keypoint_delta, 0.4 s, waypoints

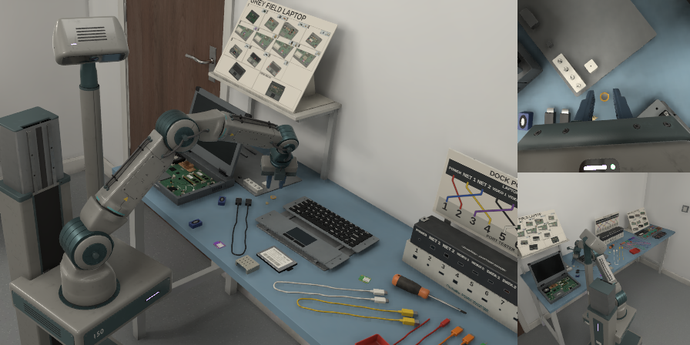R 130 963 1673, -4 92 38, 100 1 9, 31. Base. Camera 1013, 4 48 87, 100 -8 0

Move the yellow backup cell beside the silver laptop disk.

R500534501500501500500501500 B500500500
